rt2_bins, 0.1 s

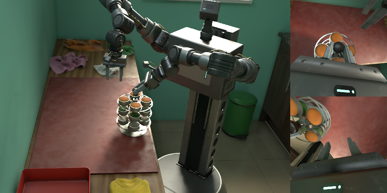R 458 -261 255, 0 0 -100, 53 -85 0, 54. L 457 -119 240, 38 -60 -70, -85 -53 0, 32. Base. Camera 1662 794 1083, -71 -50 -50, -61 79 8

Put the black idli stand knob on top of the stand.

0 128 128 128 128 128 128 129 128 128 124 128 128 128 198 128 128 128
